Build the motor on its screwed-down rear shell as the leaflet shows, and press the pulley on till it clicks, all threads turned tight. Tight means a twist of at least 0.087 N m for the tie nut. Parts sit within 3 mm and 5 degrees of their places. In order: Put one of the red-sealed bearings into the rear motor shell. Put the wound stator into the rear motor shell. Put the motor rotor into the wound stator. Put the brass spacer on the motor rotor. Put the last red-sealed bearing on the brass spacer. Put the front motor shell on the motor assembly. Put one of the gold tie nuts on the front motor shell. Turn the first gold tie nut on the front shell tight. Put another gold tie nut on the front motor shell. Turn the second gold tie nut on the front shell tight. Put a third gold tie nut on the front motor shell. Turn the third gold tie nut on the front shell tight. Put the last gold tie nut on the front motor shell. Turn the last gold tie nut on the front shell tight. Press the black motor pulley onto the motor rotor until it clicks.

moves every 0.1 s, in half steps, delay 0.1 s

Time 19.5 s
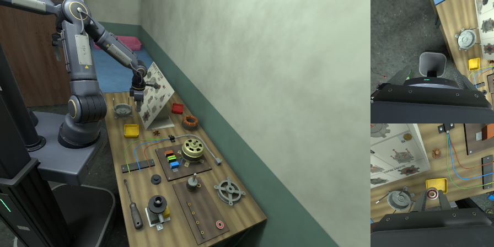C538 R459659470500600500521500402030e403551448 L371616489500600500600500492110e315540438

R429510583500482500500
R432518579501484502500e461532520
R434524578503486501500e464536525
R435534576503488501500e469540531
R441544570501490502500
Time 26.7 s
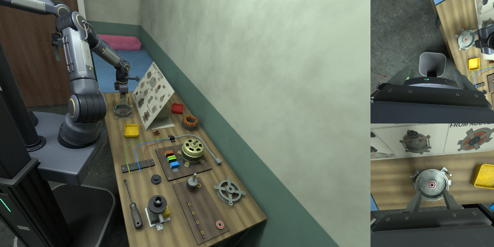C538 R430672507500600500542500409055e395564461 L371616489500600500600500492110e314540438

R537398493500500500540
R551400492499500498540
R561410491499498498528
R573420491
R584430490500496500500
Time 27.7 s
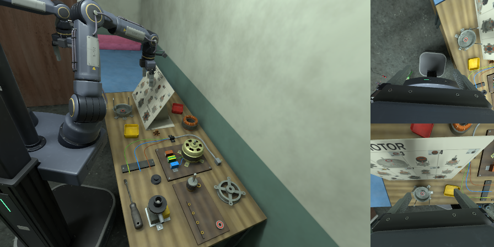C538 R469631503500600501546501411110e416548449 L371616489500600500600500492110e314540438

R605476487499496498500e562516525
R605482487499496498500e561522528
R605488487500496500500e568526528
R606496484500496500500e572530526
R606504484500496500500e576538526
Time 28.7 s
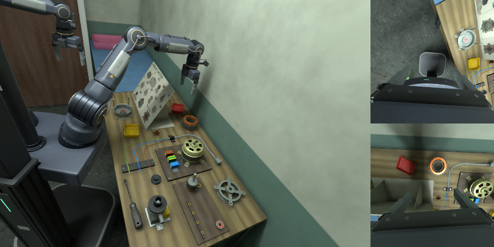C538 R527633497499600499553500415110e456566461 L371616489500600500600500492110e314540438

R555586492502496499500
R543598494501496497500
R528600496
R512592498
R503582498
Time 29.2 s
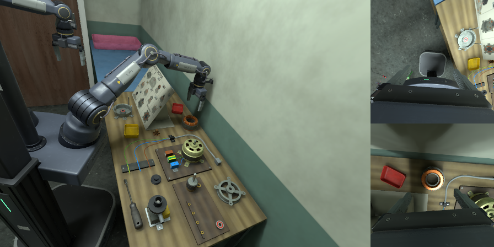C538 R540659495500600500555500417110e469582465 L371616489500600500600500492110e314540438

R499568498
R498558497e505532513
R496550497e505530513
R497540499e505524509
R497520499e504516507
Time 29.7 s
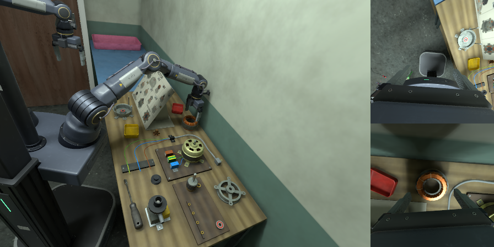C538 R541676495500600500555500417110e472591468 L371616489500600500600500492110e314540437

R499506498e505508502
Re502502499
hold
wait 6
R496496497
hold
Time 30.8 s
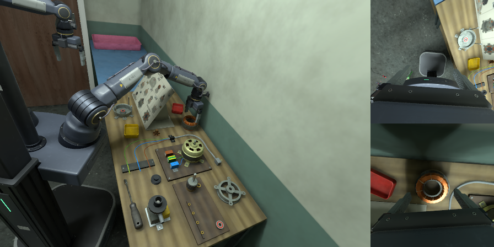C538 R541678496500600500555500417110e472592469 L371616489500600500600500492110e314540438

R496496497
hold
hold
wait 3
R500508500
R502520499500498500500
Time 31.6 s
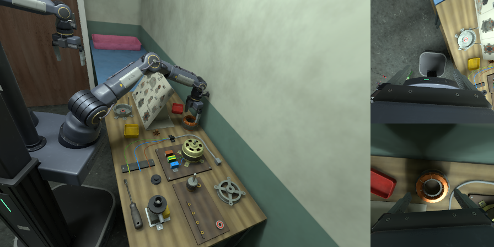C538 R540678495500600500555500417110e472592469 L371616489500600500600500492110e314540438

R502526499
R500524500
R497522499
R496520497
R496512497
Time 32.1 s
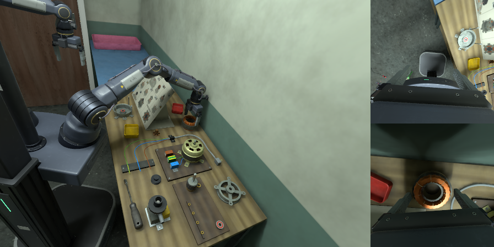C538 R541685496500600500556500417110e473596469 L371616489500600500600500492110e314540438

R499502498
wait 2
R497498499500500500460
R497498499500500500460
R499498498500500500460
hold
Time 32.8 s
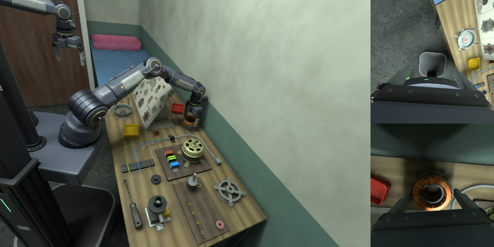C538 R541687496500600500556500417110e474597469 L371616489500600500600500492110e314540438

R496498497500500500460
R496498497500500500490
R496498497500500500490
R498498497500500500490
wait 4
R496476497
R498450497
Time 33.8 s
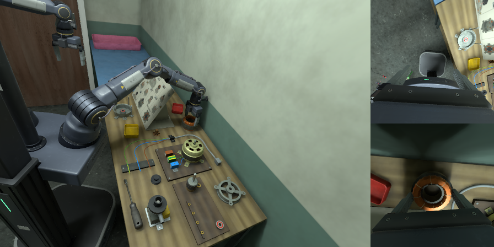C538 R541687496500600500556500417098e474597469 L371616489500600500600500492110e314540437

R501414502
R501380502e485452490
R497376502e486454492
R498382501e492458486
R499394498e496464481
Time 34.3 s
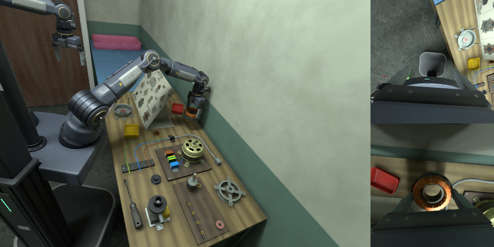C538 R541667495500600499556500417098e471587467 L371616489500600500600500492110e314540437

R501392497e498468480
R496390497e499470482
R493392499e499472482
R486394499502502499500e496472481
R478396498e490470483
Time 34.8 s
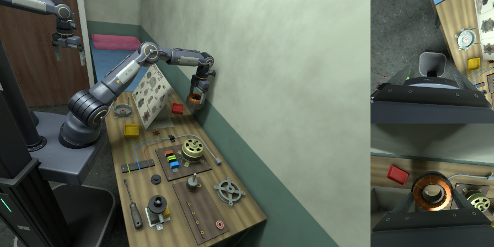C538 R541641496500600500556500417098e469578463 L371616489500600500600500492110e314540437

R462404498502502499500e477462488
R447408500e464454488
R431422500500504500500e449448487
R422436500e439446486
R412450503500504500500e431446483
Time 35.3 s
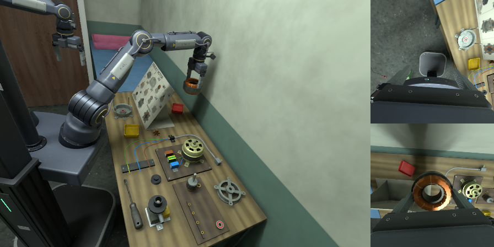C538 R530619496500600500554500416098e460566459 L371616489500600500600500492110e314540437

R408462503500504500500e429450480
R403474504500504500500e429456475
R403482504
R402488504500502500500
R404492505500504500500
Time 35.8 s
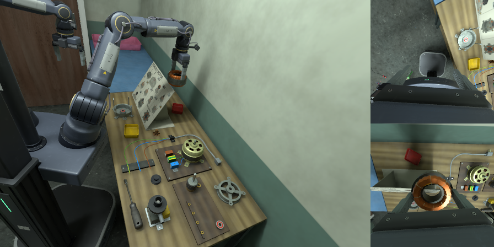C538 R505613497500600500551500414098e440552452 L371616489500600500600500492110e314540437

R405498507
R404502508500502500500e441482480
R406506509500504500500
R406508509500504500500
R406512509500504500500
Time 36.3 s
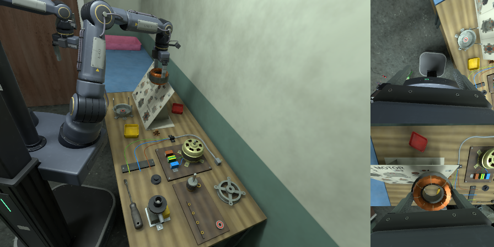C538 R480616500500600500548500412098e424546445 L371616489500600500600500492110e314540437

R406514509
R409520510500502500500
R415524511500504500500e450508500
R416528510e449512508
R421534510500502500500
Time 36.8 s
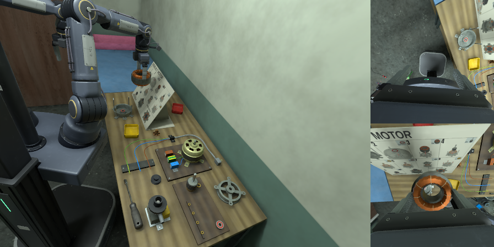C538 R456625503500600500544500410098e410545441 L371616489500600500600500492110e314540437

R424542508500504500500
R431548509
R439556509500502500500
R448562509500502500500
R461568504500502500500
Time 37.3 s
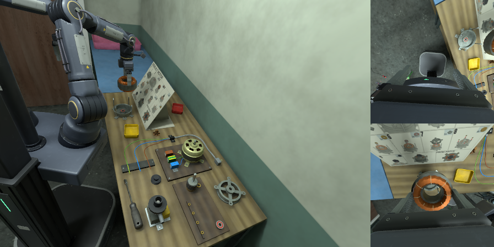C538 R436641506500600500542500409098e399550444 L371616489500600500600500492110e314540437

R471574502501502502500e480534539
R484570500e487534542
R492568498e496532541
R498558497e504532539
R501552497e506530536
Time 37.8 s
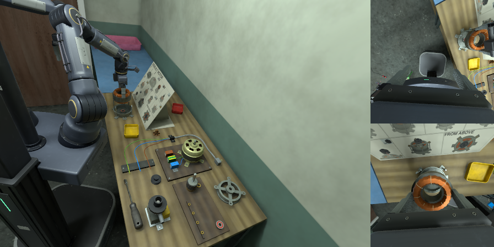C538 R429663507500600500541500409098e394558454 L371616489500600500600500492110e314540437

R501544497e509526532
R501534497e507522526
R500512496e505512513
Re503504505
hold
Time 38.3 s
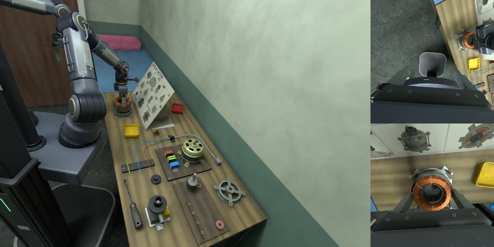C538 R429677507500600500541500409098e395564462 L371616489500600500600500492110e314540437

hold
hold
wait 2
R502492499
R503498501
R502506499
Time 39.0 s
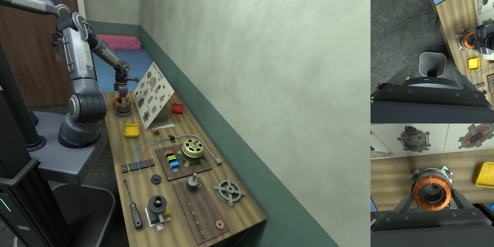C538 R429677507500600500541500409098e395564462 L371616489500600500600500492110e314540437

R499512498
R499514498
R499510498
R499500498
hold
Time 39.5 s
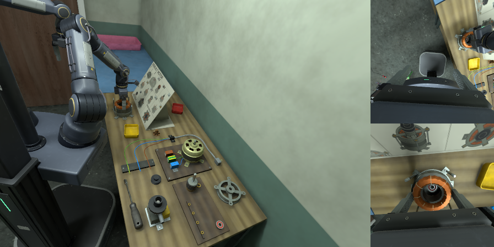C538 R429682507500600501541501409098e396566465 L371616489500600500600500492110e314540437

hold
hold
R499502498500500500512
R499498498
hold
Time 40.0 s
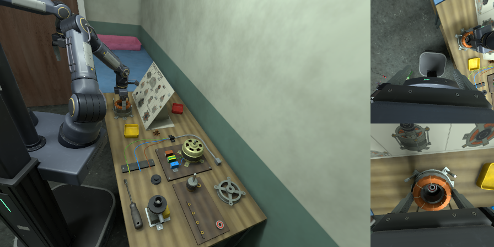C538 R429683507500600500541500409098e396567465 L371616489500600500600500492110e314540438

hold
hold
hold
R501498497
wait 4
R501500497
hold
hold
hold
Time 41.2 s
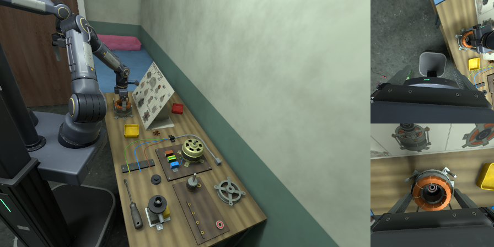C538 R429683507500600500541500409110e396567465 L371616489500600500600500492110e314540438

R501474497
R503450496
R511430487
R525422475
R544430455
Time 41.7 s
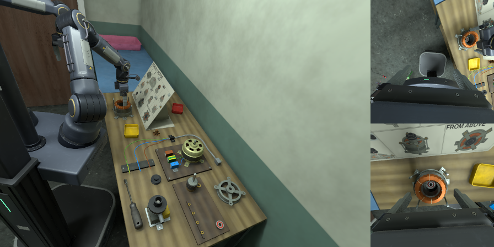C538 R431671506500600500541500409110e396562460 L371616489500600500600500492110e314540438

R558448440
R570466429e535464464
R573480425
R561492436
R544498455
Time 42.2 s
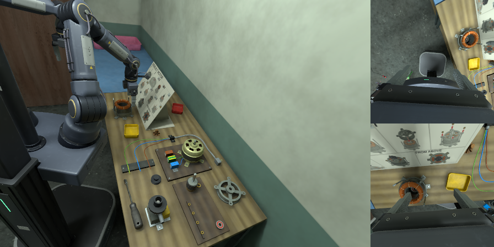C538 R448661489499600501541501409110e406550448 L371616489500600500600500492110e314540438

R523498476
hold
hold
hold
B499499500
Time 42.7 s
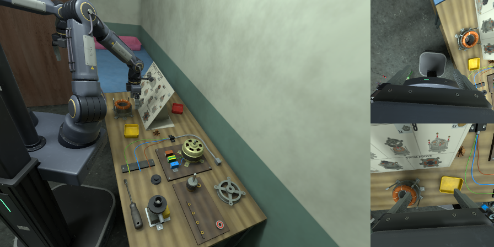C538 R452661485500600500541500409110e410548447 L371616489500600500600500492110e314540438

R501500497 B492495500
B479487499
B467478498
B461474497
B462475497
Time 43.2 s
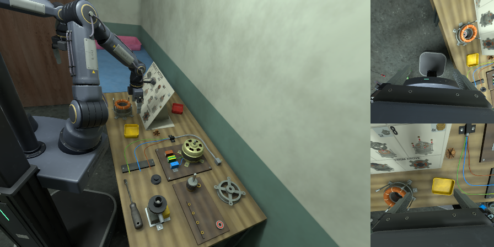C538 R458661473500600500540500408110e415548438 L377616478500600500600500491110e319540429

B471481498
B485490499
hold
hold
hold
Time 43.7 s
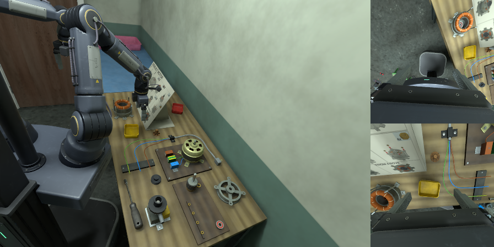C538 R465661462500600500540500408110e422548425 L384616467500600500600500491110e327540416

hold
hold
hold
hold
R501498497500500500460 L497498499
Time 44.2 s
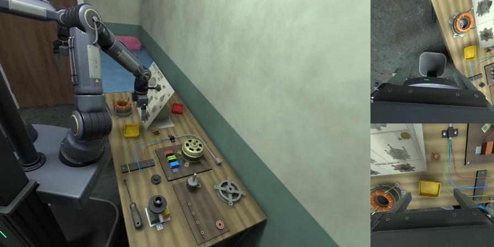C538 R465661462500600500540500408110e422548425 L384616468500600500600500491110e327540417

R510490485500500500460 L484492500
R524484468500500500460 L464486502
R543486446 L437488506
R563492428 L412494510
R572496419500500500460 L401498512
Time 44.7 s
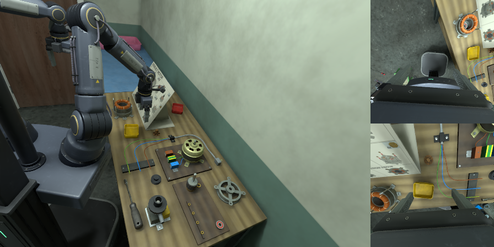C538 R472658454499600500540500408091e426545421 L373614469500600500600500491110e322540414

R574498415500500500460 L395500513
R573500413499500498460 L397500512
R572500416 L407502510
R572498416e555496472 L429506508
R574498415e555498472 L455510505
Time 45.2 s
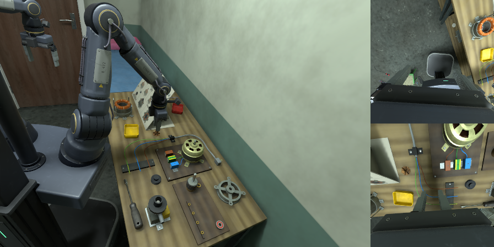C538 R492658431500600500540500408030e443541412 L347615472501600500600499491110e312540405

R574500415e556500469 L480508502
R575500412500500500500e559504467
R574498415
R571498417
R571500414
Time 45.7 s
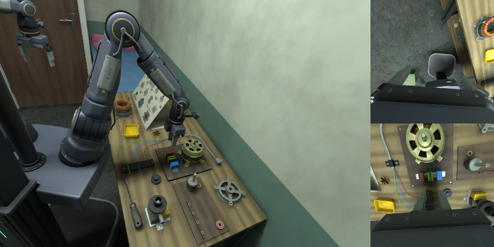C538 R513658408499600501540501408030e459542403 L343616473500600500600500491110e310540404

R571500414
R574500415
R572500416
R565506423500500500500
R553512431
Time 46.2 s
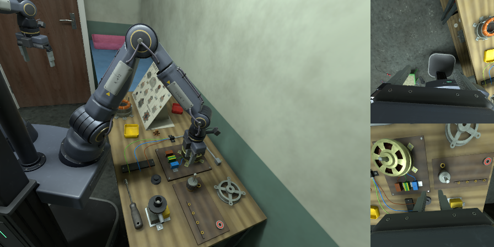C538 R533659386500600500540500409030e474548403 L343616473500600500600500491110e310540404

R535522453
R518528474
R506520490
hold
hold
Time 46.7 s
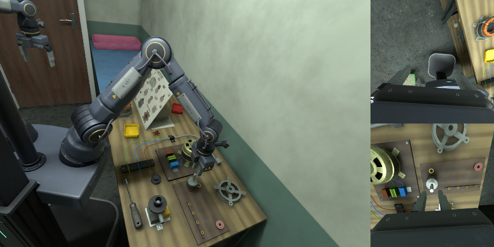C538 R540664378500600500540500409030e486556405 L343616473500600500600500491110e310540404

hold
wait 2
R497498499 L496498497
L495498496
hold
hold
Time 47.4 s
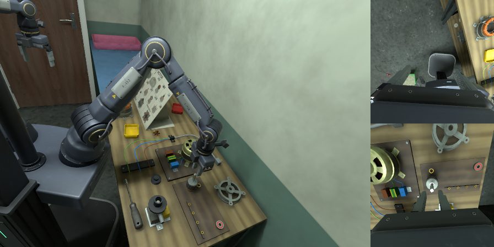C538 R540664378500600500540500409030e486556405 L343616473500600500600500491110e310540403

R497498499
hold
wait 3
R497514499
R497528499
R499534498e518520513
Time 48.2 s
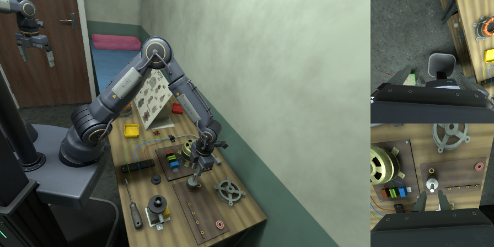C538 R540666378500600500541500409030e486557405 L343616473500600500600500491110e310540403

R499534498e520522512
R499532498e518518508 L497500499
R497528499e516516505
R497516499
hold
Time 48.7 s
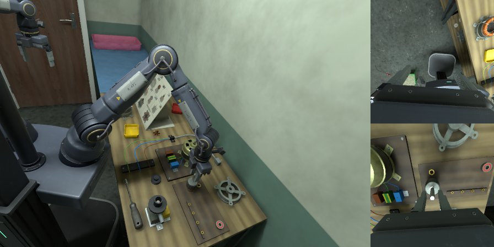C538 R540675378500600500540500409030e491562408 L343616473500600500600500491110e310540403

hold
hold
R499498498500498500470
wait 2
R497498499
hold
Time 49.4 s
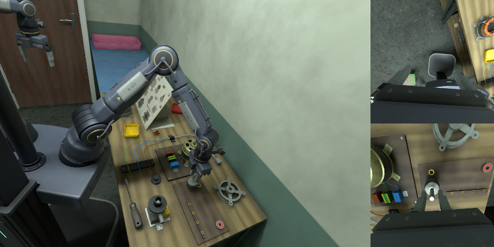C538 R540675378500600500541500409030e492562408 L343616473500600500600500491110e310540403

hold
hold
hold
hold
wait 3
R499474498
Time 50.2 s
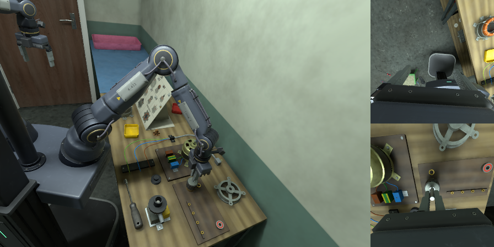C538 R540675378500600500541500409011e492562408 L343616473500600500600500491110e310540403

R499448498
R497416499
R491392505
R479390521
R466402537
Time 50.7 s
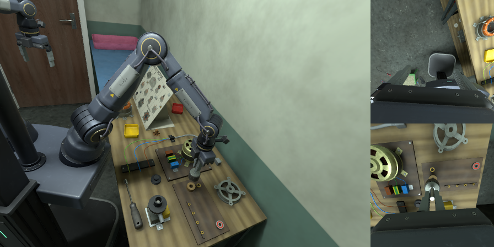C538 R539656379499600500541500409011e482553404 L343616473500600500600500491110e310540403

R451424555e414442408
R439444566500502500500
R434462574e452484341
R432476579502500499500
R429482583
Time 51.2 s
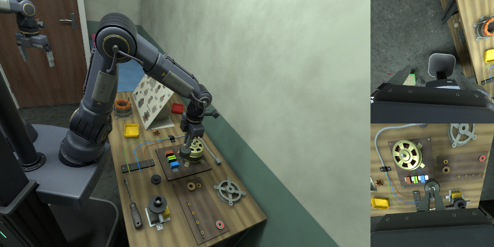C538 R524641396499600499541500409011e463541376 L342616473500600500600500491110e310540404

R427490587
R427494587502500499500
R426494585
R428496581
R428496584
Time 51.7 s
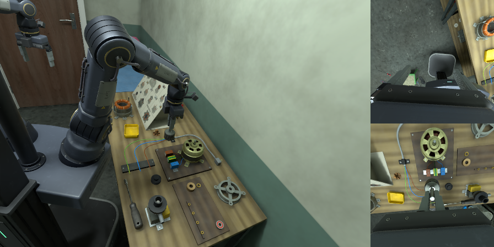C538 R504640419500600500541500409011e461542366 L343616473500600500600500491110e310540403

R428496584
R428494584
R428496581
R428496581
R428494584
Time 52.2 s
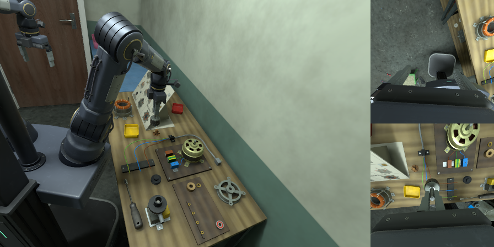C538 R485640442500600499541500409011e464541377 L342616473500600500600500491110e310540403

R428494581
R428496581
R428496581
R428494581
R428494581
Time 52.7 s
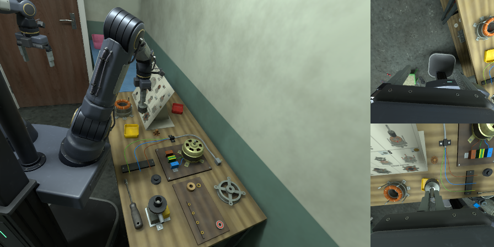C538 R465640465500600499541500409011e462541396 L342616473500600500600500491110e310540403

R428494581502500499500
R428496584
R429496583
R430500580
R429508578
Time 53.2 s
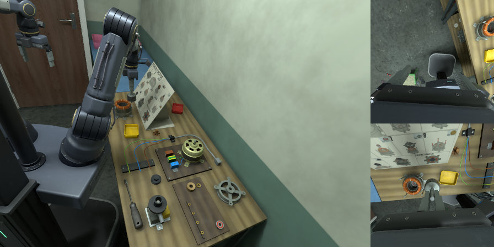C538 R445640488500600500541500409011e454545417 L342616473500600500600500491110e310540403

R433520576
R444536563
R454552553
R475564530
R491568512
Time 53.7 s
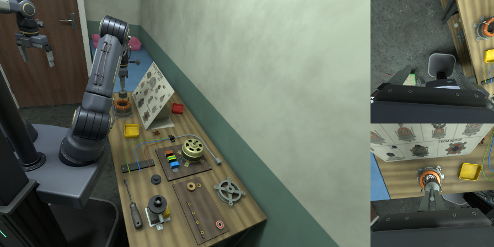C538 R429651506500600500541500409011e443555437 L342616473500600500600500491110e310540403

R501558502
R503546498
R503524496
hold
hold
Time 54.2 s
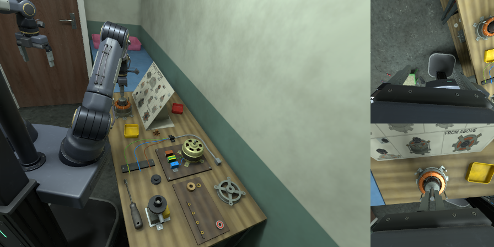C538 R429664507500600500541500409011e441561444 L342616473500600500600500491110e310540403

hold
hold
hold
R502494499
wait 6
R501500497
R498506497
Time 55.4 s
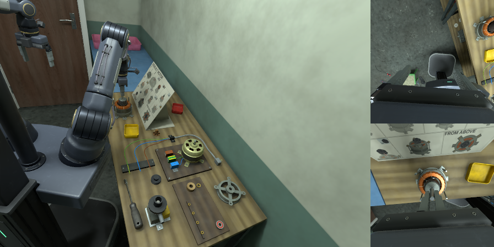C538 R429664507500600500541500409011e441561444 L342616473500600500600500491110e310540403

R498514497
R499518498
R501528497
R501536497
R501530497
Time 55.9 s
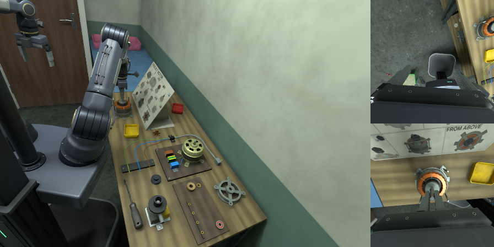C538 R429670507500600500541500409011e441564446 L342616473500600500600500491110e310540403

R501520497
R501508497
R501500497
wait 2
R501500497500500500521
R501498497
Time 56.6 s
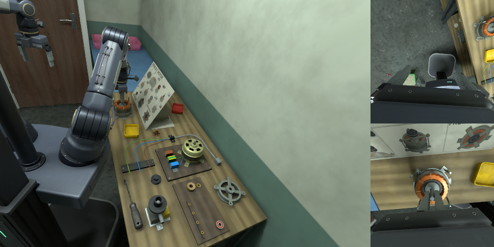C538 R429675507500600500541500409011e440566448 L342616473500600500600500491110e310540403

hold
hold
hold
hold
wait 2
R501476497
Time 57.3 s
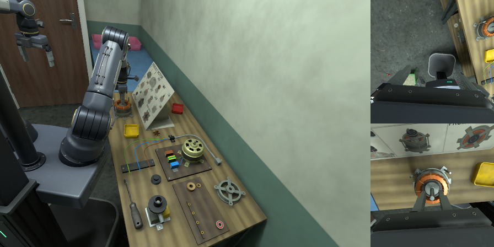C538 R429675507500600500541500409032e440566448 L342616473500600500600500491110e310540403

R503454496
R507444492
R517448481
R539458460
R557474438
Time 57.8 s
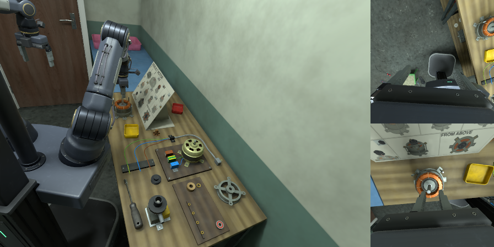C538 R432663504500600500541500409032e442560442 L342616473500600500600500491110e310540403

R569486427
R575494421
R575500421
R574500420
R574498420
